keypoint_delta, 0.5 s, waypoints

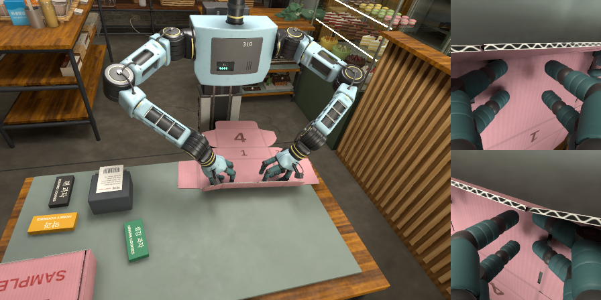R 59 738 653, 51 85 17, -83 53 -16, 12, tips 19 -14 131, 19 14 131, -19 15 131, -19 -14 131. L 217 732 667, -53 85 -7, -82 -53 -22, 36, tips 19 26 131, 19 -26 131, -19 -26 131, -19 26 132. Base. Camera 776, 5 67 74, 100 -7 0

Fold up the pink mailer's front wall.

R507500458505497500497502499t500499500i500500500m500500500r500500500 L505497483496498497504503500t500500500i500500500m500500500r500500500 B500500500
